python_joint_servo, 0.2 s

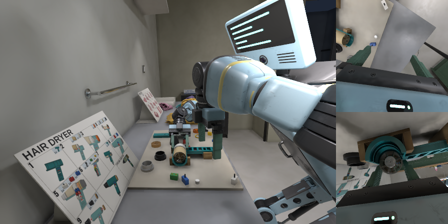R joints 113 31 -83 87 -55 52 -59, 558 4 66, -10 82 -57, -99 -13 -1, 57. L joints 153 57 -94 117 -67 101 -98, 430 265 202, -1 0 -100, -34 94 0, 110. Torso joints 291. Base. Camera 441 748 424, 21 -95 -23, -98 -21 -5
right.servo_j([1.969, 0.547, -1.455, 1.511, -0.968, 0.915, -1.023])
right.gripper.move(0.057)
left.servo_j([2.662, 1.001, -1.634, 2.047, -1.165, 1.760, -1.719])
left.gripper.move(0.110)
torso.move(0.291)
base.move(0.000, 0.000, 0.000)

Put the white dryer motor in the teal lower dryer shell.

right.servo_j([1.968, 0.543, -1.452, 1.502, -0.963, 0.926, -1.033])
right.gripper.move(0.070)
